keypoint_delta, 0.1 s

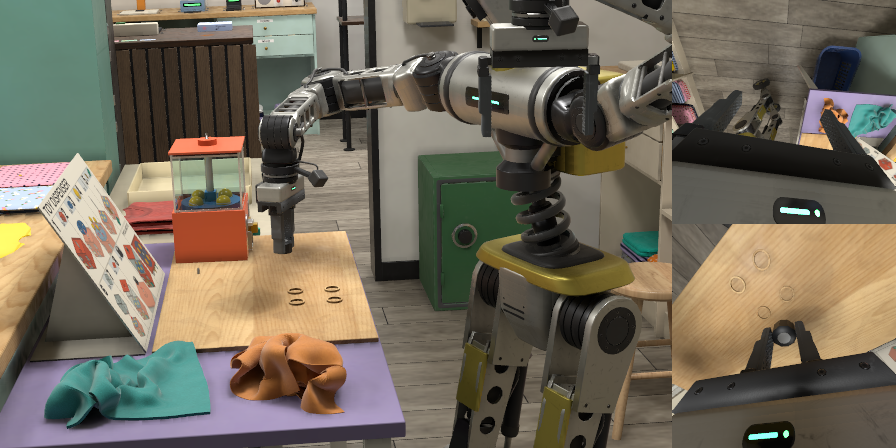R -117 579 1927, 0 100 0, -35 -1 -94, 31. L 234 253 1307, 0 100 0, -100 0 7, 110. Base. Camera 697, -1 27 96, 100 4 0

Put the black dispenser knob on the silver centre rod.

R479469539489500473510501531 L500500500 B500500500
